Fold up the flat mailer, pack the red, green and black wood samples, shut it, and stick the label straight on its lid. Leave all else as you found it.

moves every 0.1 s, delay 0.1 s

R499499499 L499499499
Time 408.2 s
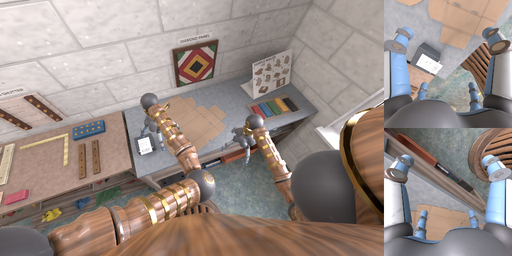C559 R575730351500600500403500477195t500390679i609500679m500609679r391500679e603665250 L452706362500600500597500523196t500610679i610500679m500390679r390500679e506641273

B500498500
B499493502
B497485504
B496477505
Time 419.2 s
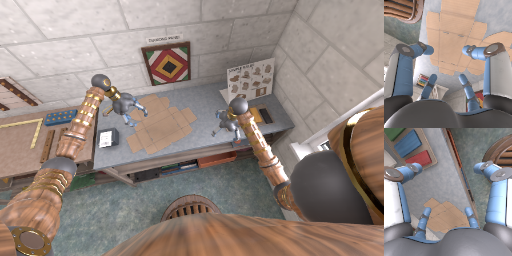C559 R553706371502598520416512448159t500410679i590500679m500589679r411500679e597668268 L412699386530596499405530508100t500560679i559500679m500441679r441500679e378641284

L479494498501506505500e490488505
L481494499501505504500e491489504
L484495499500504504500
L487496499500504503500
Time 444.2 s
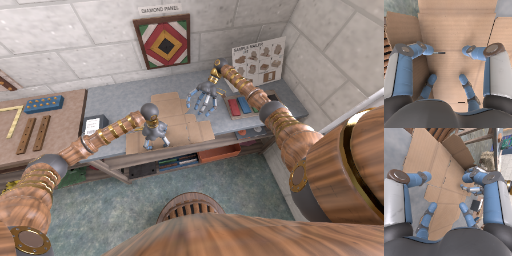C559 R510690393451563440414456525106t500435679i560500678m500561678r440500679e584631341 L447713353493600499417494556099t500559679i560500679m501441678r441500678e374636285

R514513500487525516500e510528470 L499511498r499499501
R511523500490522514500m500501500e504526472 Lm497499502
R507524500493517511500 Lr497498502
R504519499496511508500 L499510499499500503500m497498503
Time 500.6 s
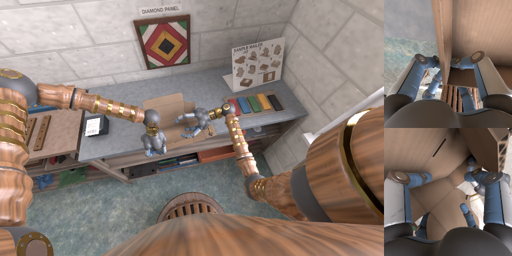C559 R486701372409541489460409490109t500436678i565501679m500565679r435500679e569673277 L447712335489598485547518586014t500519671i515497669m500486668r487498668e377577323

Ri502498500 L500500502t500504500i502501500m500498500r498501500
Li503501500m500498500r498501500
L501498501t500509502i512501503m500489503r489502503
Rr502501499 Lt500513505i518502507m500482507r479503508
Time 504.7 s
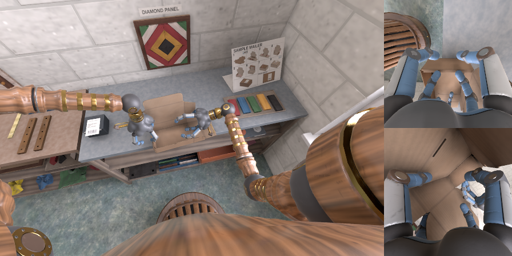C559 R485701372409541489460409490109t500436678i565500679m500565679r435500679e569673278 L435695351497600499411498546064t500542679i541500678m501459677r460502677e358574308

Rt500474500 L501492500
L502493500r498499501
Rt500474500r502501499 Lm501501499r502502499
Lm501502498
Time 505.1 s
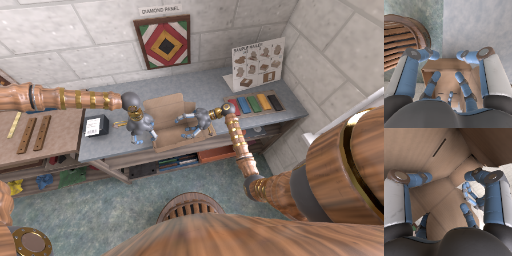C559 R486701372409541489460409490109t500437678i565500679m500565679r435500679e569673277 L435693350495600498411497546068t500542679i541500678m498455681r455497680e358572308

Lm501502498
Rr502501500 L501500500t500503500i504500500m501498499r498501499
L505500501t500509500i510500500m501491500r492501500
L510500502500500499500t500514500i515500500m500486500r487501500
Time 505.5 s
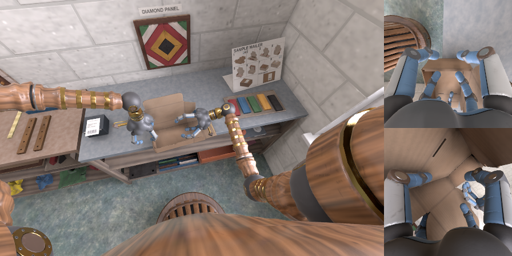C559 R486701372409541489460409490109t500436678i565500679m500565679r434500678e569673277 L435693350495600498412496547069t500544679i544500678m500456679r456500679e359571308

L516500503t500516500i517500500m500483500r484500500e508503508
L519501504501500499500t500514500i514500500m500486500r486500500e512504511
L518505503t500508500i509500500m500491500e510507509
L513511502e509511507
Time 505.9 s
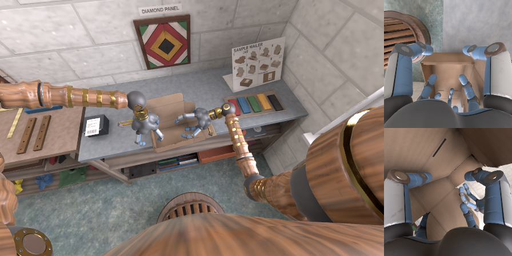C559 R486701372409541489460409490109t500436678i565500679m500565679r434500679e569673277 L441693352496600499412497547105t500563679i562500679m500438679r438500679e362572312

L507518501r498500500e508515505
L502522501e505516502
L501524500e504516501
Rr503501501 L500523500e505516501
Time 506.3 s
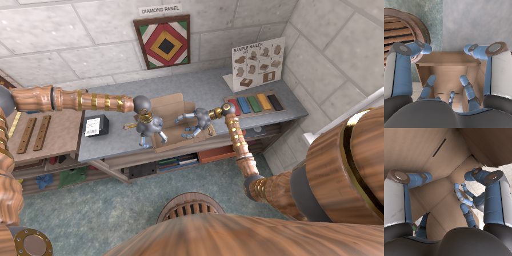C559 R486701372409541489460409490109t500436678i565500679m500565679r434500679e569673277 L444701352496600499412497547109t500564679i564500679m500436679r436500679e365578314

L500521499e504515500
L500518500e503512500
L501515499e503511500
L500512500e502507500
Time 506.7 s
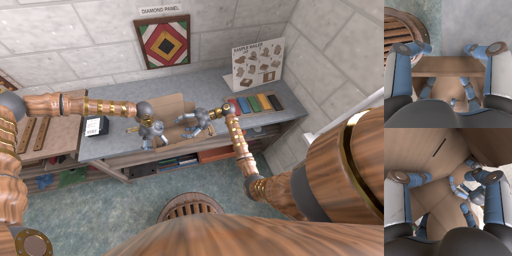C559 R486701372409541489460409490109t500436678i565500679m500565679r435500679e569673277 L444710352496600499412497547109t500564679i564500679m500436679r436500679e367584314

Rr502501499 L500511500500500500500
R500509498498498504500 L501512500
R501503502492497502500 L501510500
R502496506485496500500 L500511499
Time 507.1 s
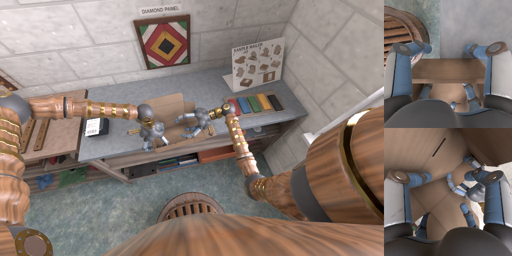C559 R486701372409540488461408492110t500435678i565500679m500565679r435500679e569673278 L444714353498600499412498547108t500564679i564500679m502437678r437501678e368587314

R507494509480497497500t500477500 L499511499m498498501r497498501
R515496510480498496500t500500501i494500499m500494499r507500499 Lm497498502
R527498511487500497500t500519498i480500496m500480496r520499496 L499510498m496498502r496498502
R538499513495500499500t500534494i465500490m500465491r534499490e519490515 Lr495498502
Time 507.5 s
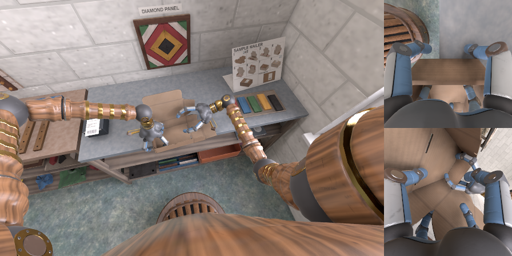C559 R490698375412540474456411514116t500426679i562500678m500562678r438501678e580667292 L444714352500600500412500547109t500564679i564500679m503436677r438501677e366588312

R546500514498500500500t500533491i463500487m500464487r540499486e522488514 L500510498499500504500m495497503r494497503
R552500515498500499500t500492502i518500504m500518504r486498503 Lm494497503
R550498514498498497500t500475506i537500509m500537509r461498508 L499510498m494496503r495500503
R544497513499495493500t500470505i541500508m500541508r446498506
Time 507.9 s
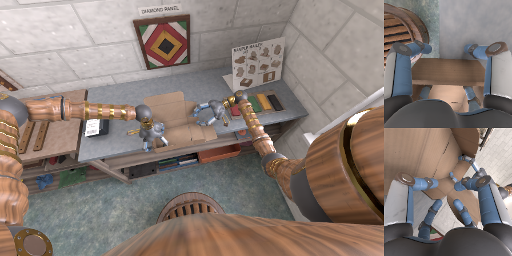C559 R510698382412540473455412517077t500447677i544500675m500544675r454500676e589663298 L444714352500600500412500547108t500564679i564500679m502437678r436499678e366588312

R536495509500490487500t500479500i527500501m500527501r472500500 Lm494495503
R528493505501486481500t500482500i520500500m500520500r486501499e523471536 Lm494494502
R522492502504482478500t500483500i518500500m500518500r491501500e521468538 Lm494493502
R520491500507480477500t500484500i518500500m500518500r487500500 Lm493493502r495500502
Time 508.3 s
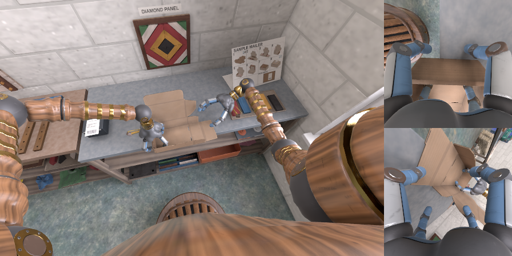C559 R526696385429557460435424507146t500417679i582500679m500582679r414500679e598653309 L444714352500600500412500547107t500564679i564500679m501438679r436499679e365588312

R519491499509479477500t500483500i518500500m500518500r484500500 Lm493492502
R519491500511478478500t500482499i518500499m500518499r483500499e516465530 Lr494501502
R518491499514477480500t500488500i513500499m500513499r487500499e526456530
R519492498515477481500t500494500e528454526 Lm493491502
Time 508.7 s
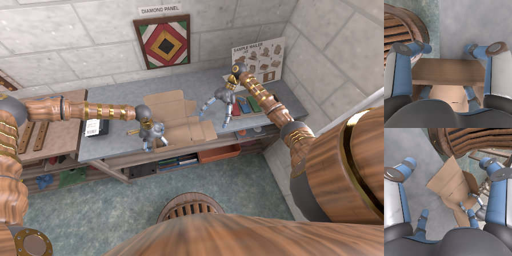C559 R536693385467583454417452473193t500394679i606500679m500606679r394500679e606640323 L444714352501600500412500548108t500564679i564500679m501437678r436499679e366588312

R518493497516477483500t500498500r498500500e525455522 Lm492491502
R515493497518476485500e521460516
R508495495519475487500e518460515 Lm492490502r494502503
R499497493518476490500e512467513
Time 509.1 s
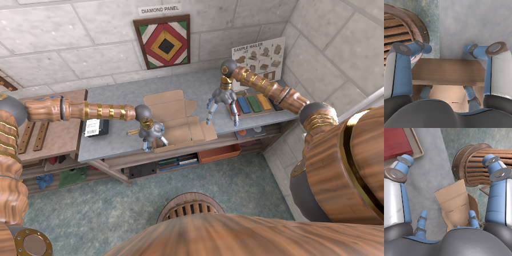C559 R544691384504596474426485435195t500390679i610500679m500610678r390500678e617620332 L444714352500600500412500548108t500564679i564500679m501437679r436499679e365588311

R492499494516479492500e504480510 Lm492489502
R488501494514483494500 Lm493490502r493502502
R488502495510487496500
R491502497506491498500 Lm495492502
